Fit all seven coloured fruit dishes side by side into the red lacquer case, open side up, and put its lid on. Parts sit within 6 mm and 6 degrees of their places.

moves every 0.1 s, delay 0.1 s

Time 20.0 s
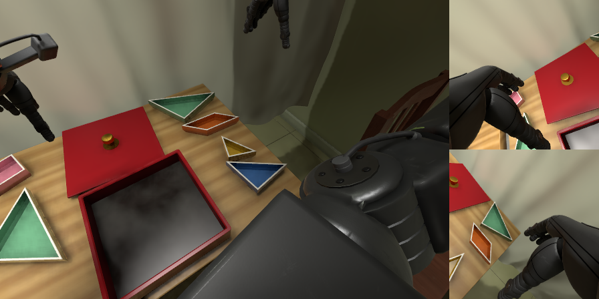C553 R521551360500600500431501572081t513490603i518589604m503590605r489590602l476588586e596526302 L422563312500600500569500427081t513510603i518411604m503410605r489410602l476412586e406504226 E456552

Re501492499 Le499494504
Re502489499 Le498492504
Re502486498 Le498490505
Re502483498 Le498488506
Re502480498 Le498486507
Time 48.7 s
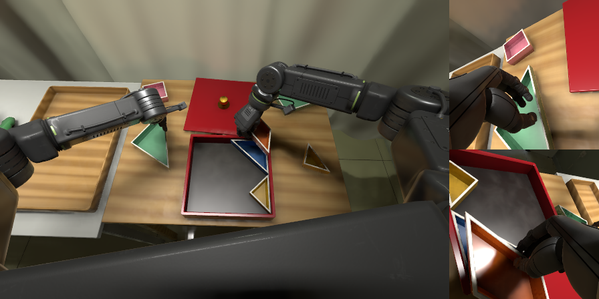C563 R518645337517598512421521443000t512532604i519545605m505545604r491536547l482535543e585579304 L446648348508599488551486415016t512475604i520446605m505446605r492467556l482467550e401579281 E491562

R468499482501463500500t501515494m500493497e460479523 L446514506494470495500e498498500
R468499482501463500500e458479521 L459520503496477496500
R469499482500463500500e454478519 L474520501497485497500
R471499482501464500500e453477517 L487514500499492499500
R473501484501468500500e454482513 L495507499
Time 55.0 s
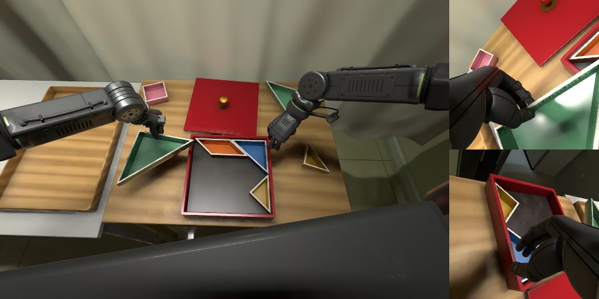C563 R547643327509599507417512445016t513525604i519554605m505553605r491533556l482533549e605558295 L449642334493595469481469407001t512468604i520456605m506454604r491464547l482465542e392570277 E491562

R529500499499515501500 L521498483498529500500
R515499499499508500500 L521499483499529500500
R506499499 L521499483499529500500e507496508
L520499483499529501500
L521499482498530501500
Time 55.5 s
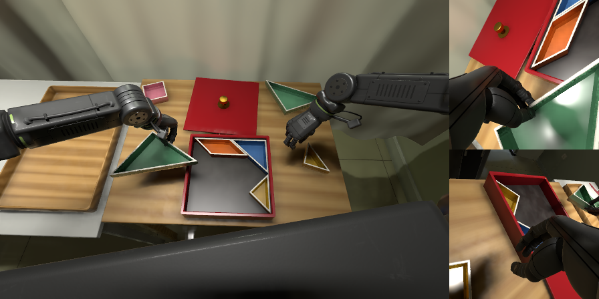C563 R555643327509599505410511457016t513525604i519554605m505553605r491533556l482533550e610558289 L456642328481594473448467421001t513468604i520455605m506454604r491464547l482465542e393570279 E491562

L522499482498530501500
L521499482498530501500
L521499482499529501500
L520499482499529501500
L521499482499529501500
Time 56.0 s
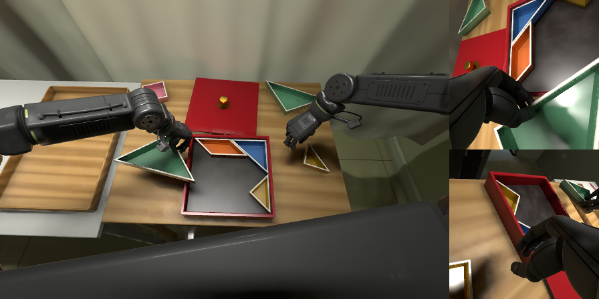C563 R555643327510599505410511457016t513525604i519554605m505553605r491533556l482533550e610558289 L466642320469594483418465455001t513468604i520455605m506454604r491464547l482465542e398569283 E491562

L521499482499530502500e515497513
L521499482499530502500e516497513
L520499482500529502500e517497513
L520499482500529501500e517499512
L520499481500529501500e518499512
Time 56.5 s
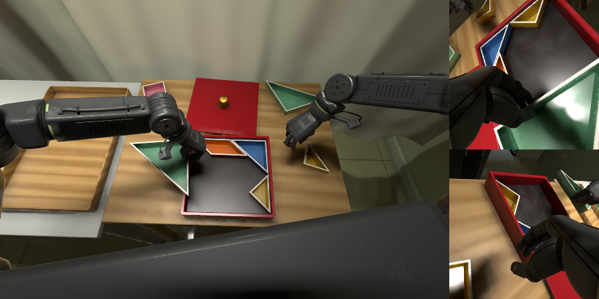C563 R555644327510599505410511457016t513525604i519554605m505553605r491533556l482533550e610558289 L474642314463593496408462489001t513468604i520455605m506454604r491464547l482465542e403569287 E491562

L520499481499530501500
R499499499 L520499481500530502500
L520499481500529502500
L519499481501529502500
L519499481500529502500
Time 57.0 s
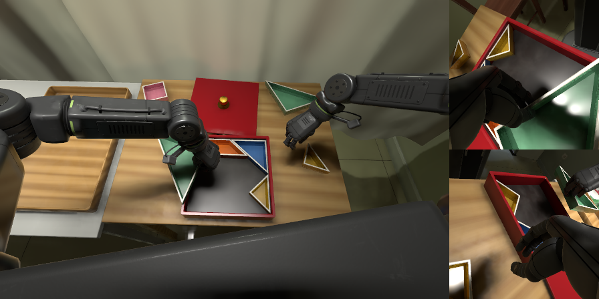C563 R555644327510599505410511457016t513525604i519554605m505553605r491533556l482533550e610558289 L482642307463592513413460529001t513468604i520455605m506454604r491464547l482465542e410569292 E491562

L519499481500529501500
L518500482501528501500
L516502484501526501500
L512504487501520501500
L508508491500513501500
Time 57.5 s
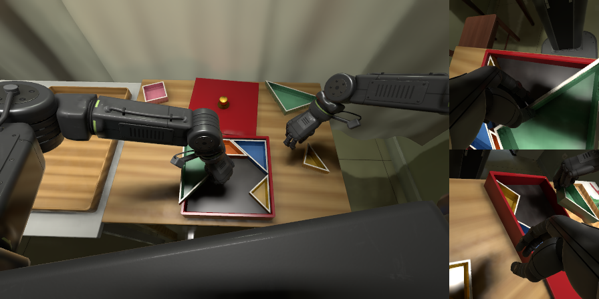C563 R555644327510599505410511457016t513525604i519554605m505553605r491533556l482533550e610558289 L490643301469591528432459561001t513468604i520455605m506454604r491464547l482465542e419569296 E491562

L504508495500507500500
L501505497
hold
hold
hold
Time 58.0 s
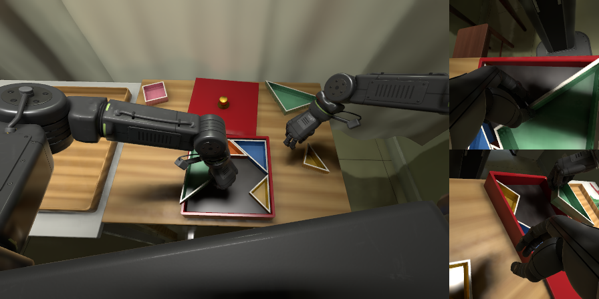C563 R555644327510599505410511457016t513525604i519554605m505553605r491533556l482533550e610558289 L492645300472591530438459567001t513468604i520455605m506454604r491464547l482465542e422571297 E491562

hold
hold
R498499498 L498500499
Le500497501
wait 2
R499499499
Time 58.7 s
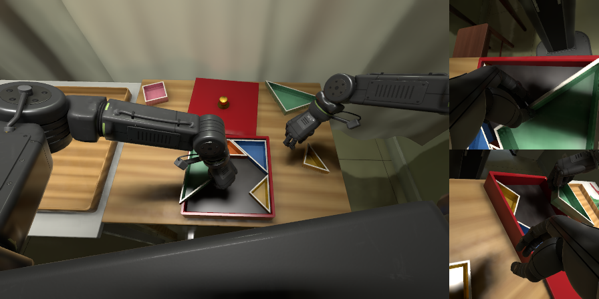C563 R554644327510599505410511457016t513525604i519554605m505553605r491533556l482533550e610558289 L491646300472591530438459566001t513468604i520455605m506454604r491464547l482465542e422570297 E491562

hold
hold
L499502499500498500500
L499505499499496499500
L498510499498495498500
L498514500498495497500
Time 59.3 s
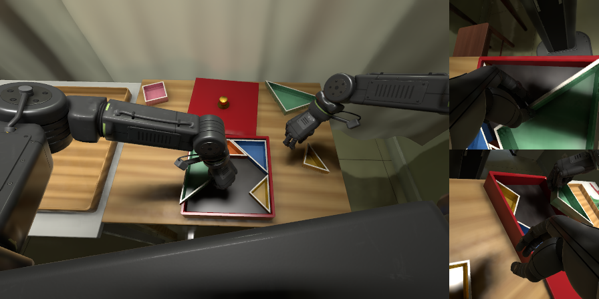C563 R554644327509599505410511457016t513525604i519554605m505553605r491533556l482533550e610558290 L491646300471591529437459566001t513468604i520455605m506454604r491464547l482465542e422571297 E491562

L499516500
L499516499500498499500
L500515499
L500514498
L499514498
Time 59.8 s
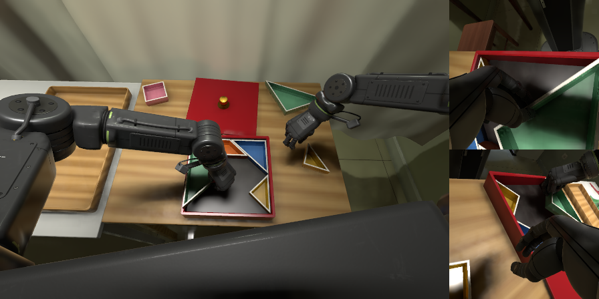C563 R554643327510599505410511457016t513525604i519554605m505553605r491533556l482533550e610558290 L491653300472593526432462563001t513468604i520455605m506454604r491464547l482465542e422575295 E491562

L499514499
L499515499
L499514499
L499512499
L499510498
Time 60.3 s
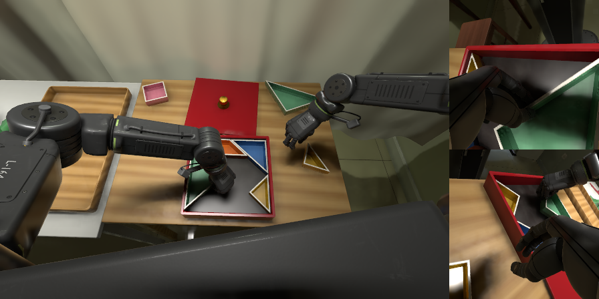C563 R554644327510599505410511457016t513525604i519554605m505553605r491533556l482533550e610558290 L491659300472593526432462563001t513468604i520455605m506454604r491464547l482465542e423579294 E491562

L500508498
L500505498
L499503499
L499501499
hold
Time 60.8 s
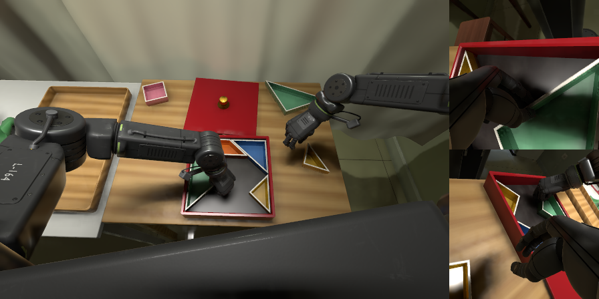C563 R554644327509599505410511457016t513525604i519554605m505553605r491533556l482533550e610558290 L491663300473593526432462563001t513468604i520455605m506454604r491464547l482465542e424581293 E491562

hold
L499499499500500500500t502487495i499505498m499504499
L499498499t501496499i500502500m500501500
Lt500501500i500499500m500499500
Lt500501500
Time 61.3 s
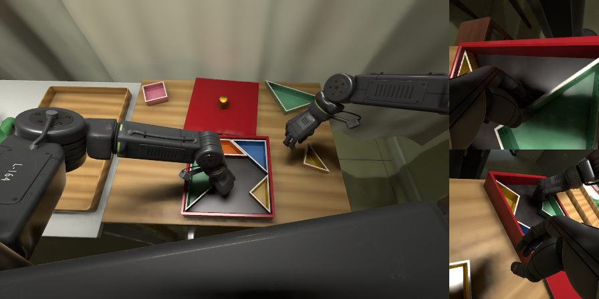C563 R554644327509599505410511457016t513525604i519554605m505553605r491533556l482533550e610558290 L491663300473593526432462563003t513469604i521455606m506454604r491464547l482465542e424581293 E491562

L499495499t500501500i500498500m500498500
L499488499t500502500i500497500m500497500
L499475499t500505500i500493500m500494500r500501501l500500501e495485505
L500465499t500504500l500501503e494479507
L499467498m500496501r500502505l500502505e494480506
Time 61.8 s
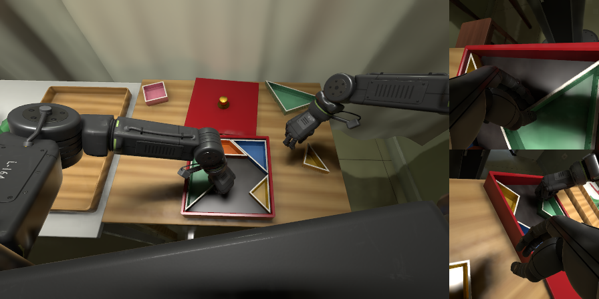C563 R554644327509599505410511457016t513525604i519554605m505553605r491533556l482533550e610558290 L491658300473593526432462563012t513474605i520449606m506449604r492464547l482465543e423579294 E491562

L499475498r500501503l500501503
L499486498r500502503
L499493499r500501504l501500501
Lr500500504
Ll500500501
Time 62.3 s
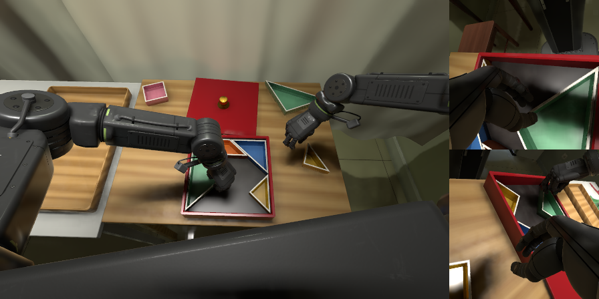C563 R554643327509599505410511457016t513525604i519554605m505553605r491533556l482533550e610558290 L491650300472593526432462563016t513475604i520447606m506446605r492467553l482467547e421573295 E491562

Ll500500501
Lr500500501l500500501
Ll500500501
Ll500500501
Re501503499 L500499499e500502501
R499498499e502506498 Ll501500501e499503501
Re503508497 Le498505502
Re503509497 Le497506502
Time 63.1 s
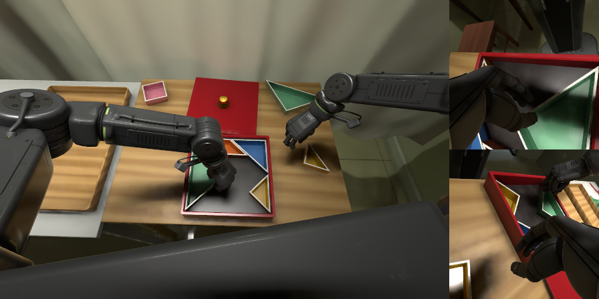C563 R554642327510599505410511457016t513525604i519554605m505553605r491533556l482533550e610557289 L491649300472593526432462563016t513475604i520447606m506446605r492466555l482467549e421573296 E491562

Re503510497 Le497507502
Re504512496 Le496508502
Re504514496 L499498499e496509502
Re504516495 Le496511502
Re504517495 Le496511502
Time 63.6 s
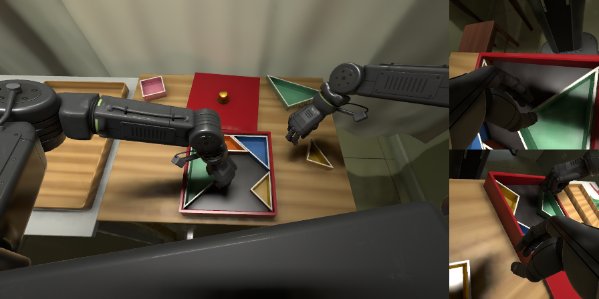C563 R554635327510599505410511457016t513525604i519554605m505553605r491533556l482533550e612555287 L491641300473593526432462563016t513475604i520447606m506446605r492466556l482467550e420569297 E491562

Re504518495 Le497512502
Re504519495 Le497512502
Re504519495 Le497512502
Re504520495 Le497512502
Re503521495 Le496512502
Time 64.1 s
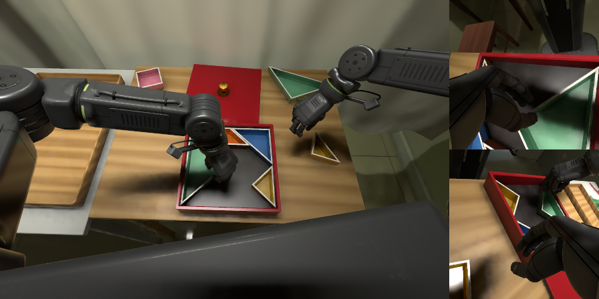C563 R554624327510599505410511457016t513525604i519554605m505553605r491533556l482533550e614551285 L491630300473593526432462563016t513475604i520447606m506446605r492466556l482467550e418563297 E491562

Re503522495 Le497513501
Re503521496 Le498513501
Re502521497 L499500499e498513501
Re502521497 Le498513501
Re501520497 Le499512500
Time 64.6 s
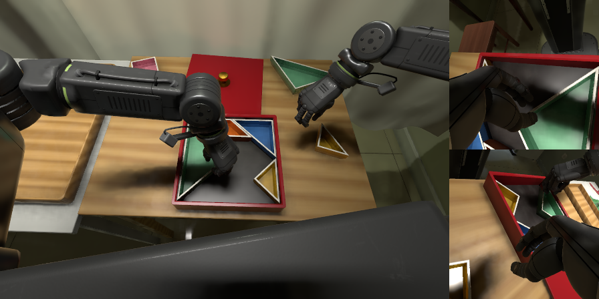C563 R554612327509599505410511457016t513525604i519554605m505553605r491533556l482533550e615548282 L491618300473593526432462563016t513475604i520447606m506446605r492466556l482467550e417556298 E491562

Re501518498 Le499512500
R499500498e501516499 L499500499e499510500
R499500498e500514499 Le499509500
Re500512500
Re500510500 Le500507500
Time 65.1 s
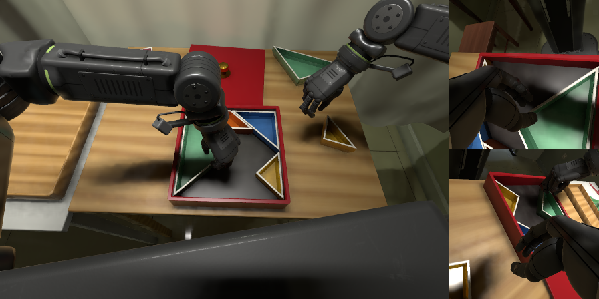C563 R554603327509599505410511457016t513525604i519554605m505553605r491533556l482533550e616546281 L491609300473593526432462563016t513475604i520447606m506446605r492466556l482467550e416551298 E491562

Re500508500 L499500499e500506500
R499500499
hold
hold
hold
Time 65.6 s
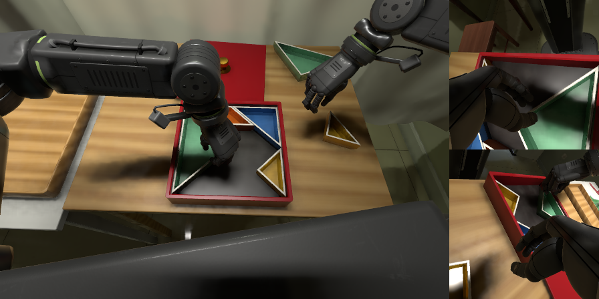C563 R554599327509599505410511457016t513525604i519554605m505553605r491533556l482533550e616545281 L491605300472593526432462563016t513475604i520447606m506446605r492466556l482467550e416549298 E491562

R499500502501500500500 L498500501500498499500
R499500509 L496500506500496499500e495496498
R499500524503501499500 L490500519499490497500e489498495
R498500540505502499500 L483500533498483495500e483501492
R497499555507503498500 L476500547498475493500e475506488
R496499565509503498500 L471500556498470491500e475507487
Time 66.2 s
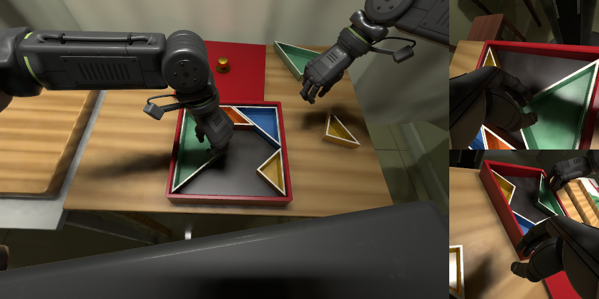C563 R554599337510599508410513459016t513525604i519554605m505553605r491533556l482533550e613545285 L488605307473594521423466554016t513475604i520447606m506446605r492466556l482467550e413548297 E491562

R496499570510503498500 L468500561499467491500
R497500572510503498500 L467499562500466490500
R497503573510504498500e457502539 L467499561501465490500
R497509572510504497500e451505539 L467499560502465490500
R497521566510504497500e449511536 L467500558503464490500
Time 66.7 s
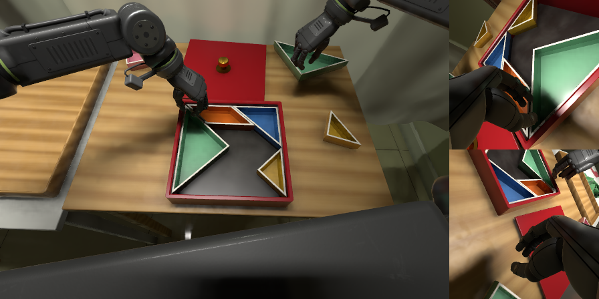C563 R554599367513597519408519465016t513525604i519554605m505553605r491533556l482533550e600544300 L476605332480598507403479512016t513475604i520447606m506446605r492466556l482467550e404551291 E491562

R497532556509503497500 L467500556505464490500
R498532539507502498500 L468499553506464491500
R499524523 L469499549507465492500e493502494
R500513510 L470499545508465492500e494500495
L470499542508465493500
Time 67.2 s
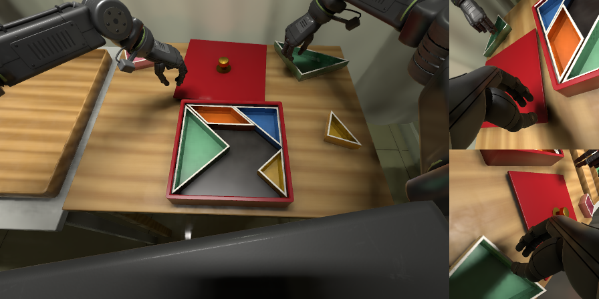C563 R553610386517595527408525470016t513525604i519554605m505553605r491533556l482533550e582550312 L463605355490599505408493461016t513475604i520447606m506446605r492466556l482467550e400554288 E491562

R500502499 L471499539509465494500
L472500536510465494500
L473500533511465495500
L474500530511465496500
L475499526511465498500
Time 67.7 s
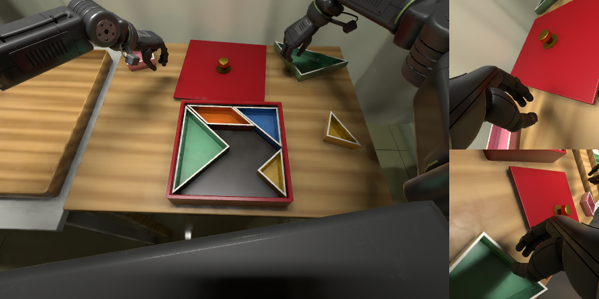C563 R553612387517595528408525470016t513525604i519554605m505553605r491533556l482533550e581551313 L451605372494599514439507421016t513475604i520447606m506446605r492466556l482467550e398553286 E491562

L476499524511466499500
L477499521511466500500
L478499520512466501500e512507509
L478499519512465502500
L479500517512466503500
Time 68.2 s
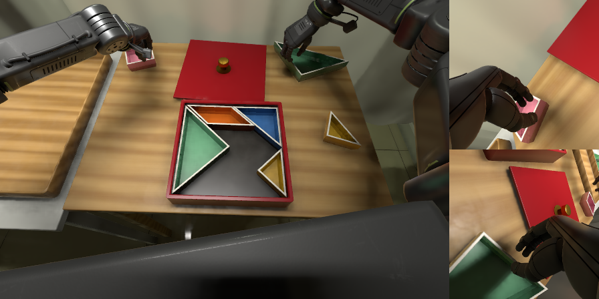C563 R553611387517595528408525470016t513525604i519554605m505553605r491533556l482533550e581551313 L440605382486596523484521404016t513475604i520447606m506446605r492466556l482467550e399555287 E491562

L481506515510469503500
L485513512508474504500
L490517507506481503500
L495516503504489502500
L498510501502495502500
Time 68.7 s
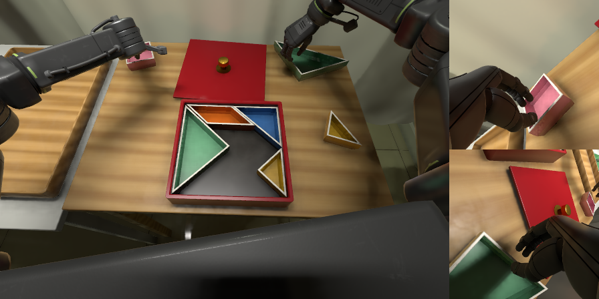C563 R553611387517595528408525470016t513525604i519554605m505553605r491533556l482533550e581551312 L433609388473593526520532407016t513475604i520447606m506446605r492466556l482467550e407560292 E491562

L499505499501498501500
L500501499
hold
hold
hold
R499506498501501500500
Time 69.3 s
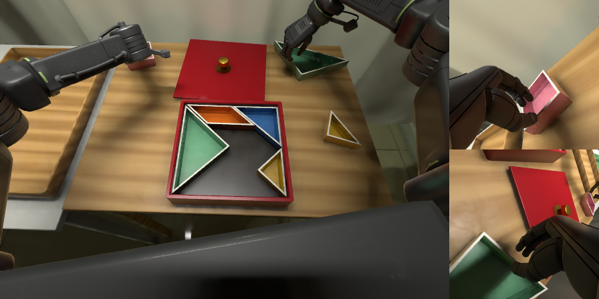C563 R553611387517595528408525470016t513525604i519554605m505553605r491533556l482533550e581551312 L432611389471592527522533408016t513475604i520447606m506446605r492466556l482467550e409562293 E491562

R498512498
R499517498
R499517499t500502500i500499500m500497500
R499515498t500504500i500497500m500495500
R499511498i500497500m500495500
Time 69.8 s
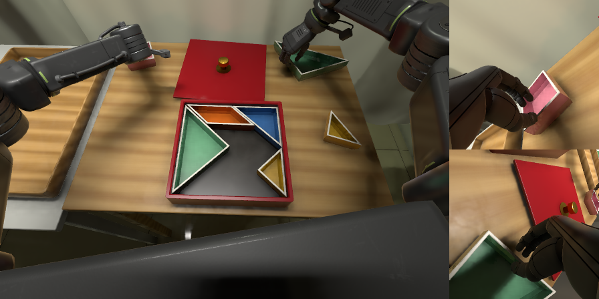C563 R553617387517594528408526471014t513526604i519553605m505552605r491533556l482533550e581554312 L432611389471592527522533408016t513475604i520447606m506446605r492466556l482467550e409562293 E491562

R500508498t500504500i500496500
R500506498i500496500
Rt500504499i500499500m500498499r500500499
Rt501509497i500497499m500494498r500500498l500500498
Rt501514495i499495498m500492497r500500497
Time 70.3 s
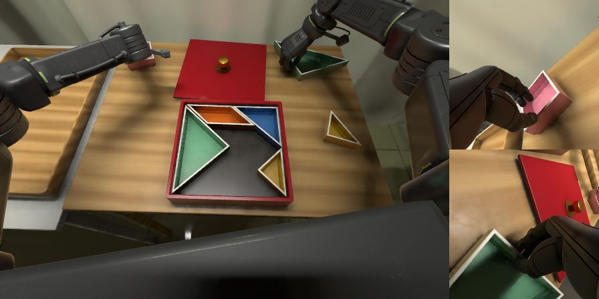C563 R553620387517594528408526471003t513532604i519548605m505547605r492533555l482533549e580556313 L432611389471592527522533408016t513475604i520447606m506446605r492466556l482467550e409562293 E491562

Rt502515494i499494497m500492496
Rm499492496r500500498l501500498
Ri499495498r500500498
Rr500500498l500500498
Rm500492496r500500498l500500498
R499497498
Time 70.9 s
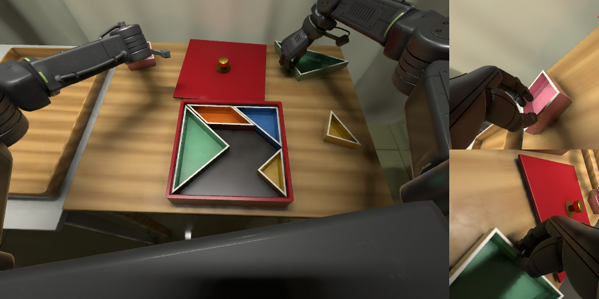C563 R553620387517594528408525471000t513533603i519546604m504546605r492533551l482533546e580556313 L432611389471592527522533408016t513475604i520447606m506446605r492466556l482467550e409562293 E491562

R499493498r500500498l500501498
R499483498
R499472496500502500500
R496461491500506500500r500501499l500501499e514477495
R493455485500512499500e521471490
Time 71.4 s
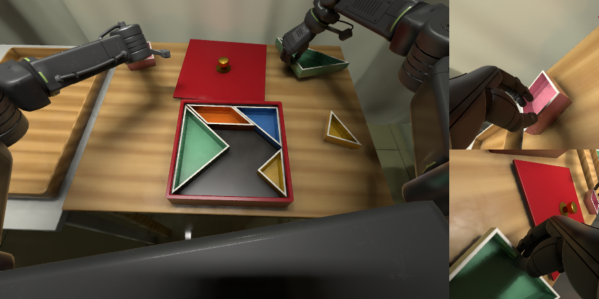C563 R553615386517594528407525472001t513533604i519546604m505546605r492533549l482534544e581554312 L432611389471592527522533408016t513475604i520447606m506446605r492466556l482467550e409562292 E491562

R489454477500519499500e527467485
R486459471500524498500t499515494r500501499
R484470467500528499500
R483481465500529499500
R483491465500530499500
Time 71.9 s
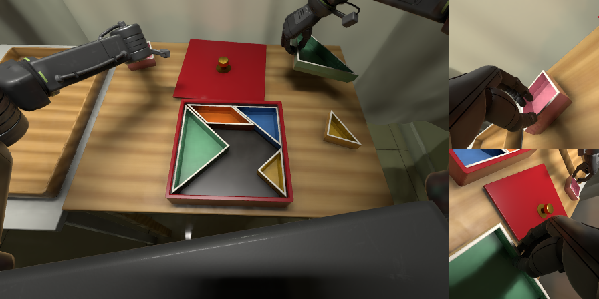C563 R548598375528594521404527505001t515532604i519547604m505545604r492535548l482535543e595539304 L432611389471592527522533408016t513475604i520447606m506446605r492466556l482467550e409562293 E491562

R482496465500530499500t498515494r500501499
R482498466499530499500e505482492
R482498466499530499500e502482494
R483498466499530499500
R483499466499530499500
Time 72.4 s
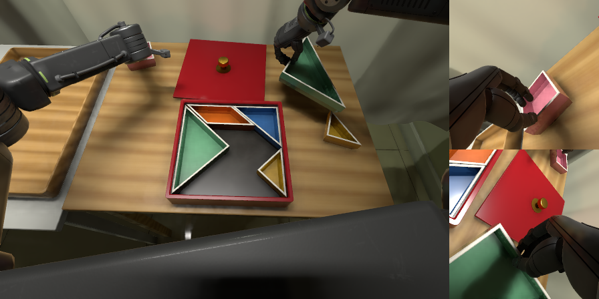C563 R542597362535593508414529541002t514532604i519547604m505545604r492536547l482535543e598534300 L432611389471592527522533408016t513475604i520447606m506446605r492466556l482467550e409562293 E491562

R484499466498530499500
R484499466498531499500t497515494i500495499r499501500
R484499467498531499500
R484499467498531499500
R484499467498530499500e484488508
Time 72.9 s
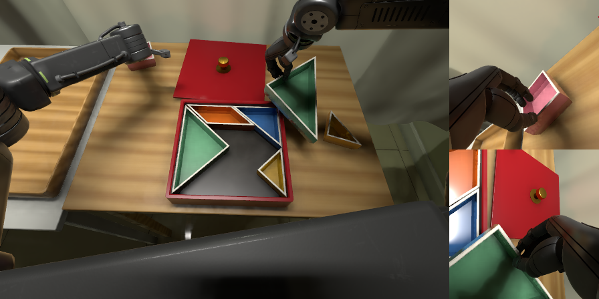C563 R535598348536593491440531574002t513532604i520547605m505545605r491536547l482535543e597529299 L432611389471592527522533408016t513475604i520447606m506446605r492466556l482467550e409562293 E491562

R484498466498530499500e481487509
R485499466498530499500e481488509
R485499466498530499500e477485509
R485499467498530499500e474480508
R485499467498530499500e472474506
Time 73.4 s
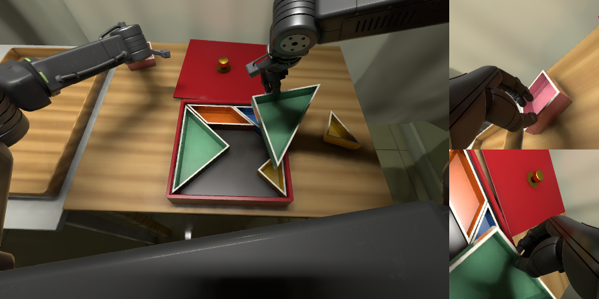C563 R528598334530592474477533591002t513532604i520546605m505545605r491536547l482535543e591524302 L432611389471592527522533408016t513475604i520447606m506446605r492466556l482467550e409562293 E491562

R485498467498530500500e470473504
R486499466497530500500e468474503
R486499466497530500500e469476502
R487499466497530500500e470480501
R486499466498530500500e469479499
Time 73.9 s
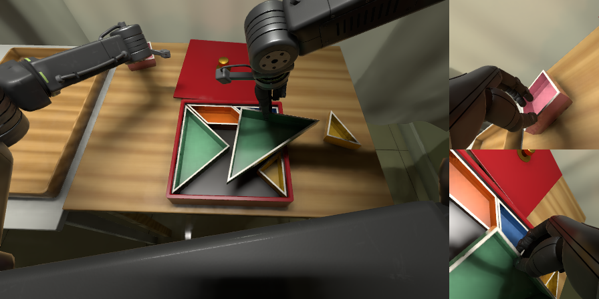C563 R522598320516591462517536592002t513532604i520546605m505545605r491536547l482535543e579513304 L432611389471592527522533408016t513475604i520447606m506446605r492466556l482467550e409562293 E491562

R486499466498530501500e471481498
R486499465498531501500e474486499
R487499466498530501500e479491500
R488500468498528501500
R490502473498524501500
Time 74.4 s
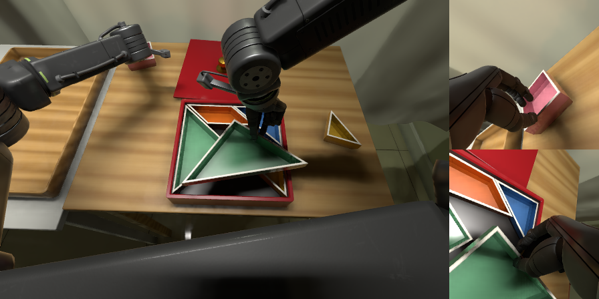C563 R516598305497590457554537575002t513532604i520546605m505545605r491536547l482535543e567506304 L432611389471592527522533408016t513475604i520447606m506446605r492466556l482467550e409562293 E491562

R492506480498517501500
R495508487499510501500
R498507493499505501500
hold
hold
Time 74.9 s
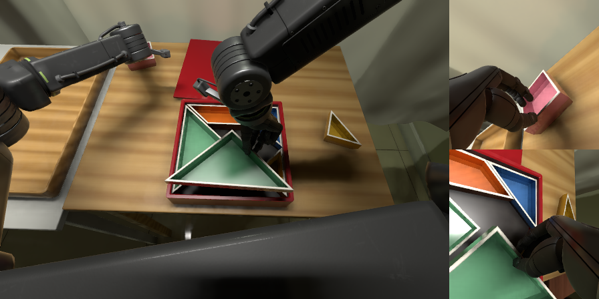C563 R513600299488590458568538562002t513532604i520546605m505545605r491536547l482535543e562506305 L432611389471592527522533408016t513475604i520447606m506446605r492466556l482467550e409562293 E491562

hold
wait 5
R501503500498498501500 L501506499
R500507500497497501500 L501513500
R500512500496496502500 L501517500
R500514500496496501500 L501517499t500497500i499504500m500503500
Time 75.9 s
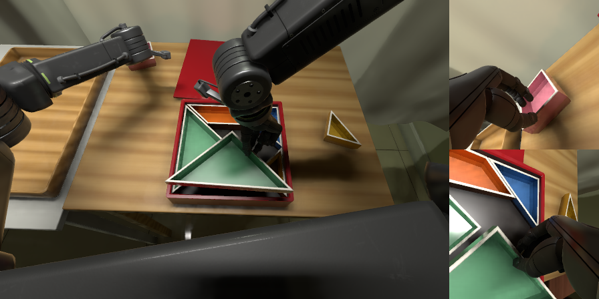C563 R513602299488589456566540563002t513532604i520546605m505545605r491536547l482535543e562508306 L433614389471592527522533408016t513475604i520447606m506446605r492466556l482467550e410564293 E491562

R501515500 L500515498t500495500i499506500m500505500
R501515499 L501512498t500495500m500505500
R501514498t497516493i499496498m500493497 L500509499t500497499i500503499m499501499
R500514499500500501500 L500506499t501492497i499505498m499503498r500500499l500500499
R500514499 Lt501487495i499507497m499506497r500500497l500500498
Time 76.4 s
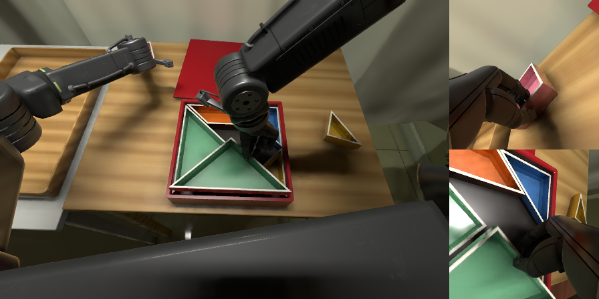C563 R513609299489587453564543564002t512532604i519547604m505546605r491536547l482535543e560513309 L433620389471592527522533408006t513469604i520452605m505451605r492466556l482467550e412567293 E491562

R500514499 Lt501485494i499508497m500507497
R500514499 Lt501487495i499508497l501500498
R500513499 Lr500500498l501500498
R501512499 Li498508497r500500498
R501510499 Lm499506498r500500498l500500498
